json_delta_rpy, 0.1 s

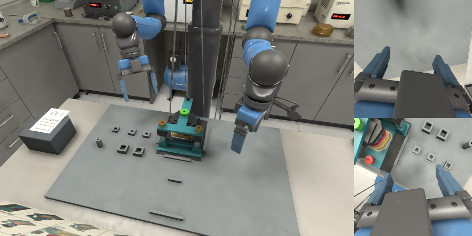R 420 -156 1017, 39 28 -88, 58 -81 0, 94. L 530 196 999, 0 0 -100, -88 47 0, 94. Base. Camera 958 93 1445, -71 -16 -68, -21 98 -1

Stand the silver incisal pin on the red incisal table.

{}
